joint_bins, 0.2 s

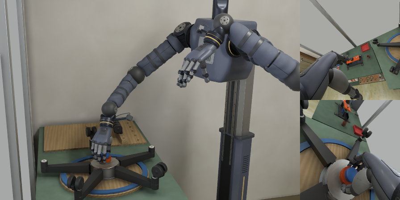R joints 46 24 -71 65 60 -36 -10, 593 -83 91, 0 0 -100, 70 72 0, 52, tips 15 11 124, 21 77 126, 4 79 125, -12 74 122, -28 75 109. L joints 43 72 -14 130 71 -96 42, 440 330 509, 0 0 -100, -100 0 0, 96, tips 15 12 123, 21 -106 124, 4 -106 125, -13 -107 122, -28 -104 102. Torso joints 902. Base. Camera 1241 1353 796, -50 -82 -27, -86 52 2

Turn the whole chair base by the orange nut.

128 127 128 127 128 128 127 88 132 161 114 127 110 123 129 119 125 128 128 128 128 128 128 128 128 128 127 128 128 127 255 128 128 128 128 128 128 128 128 128 128 128 128 128 128 128 128 128 128 128
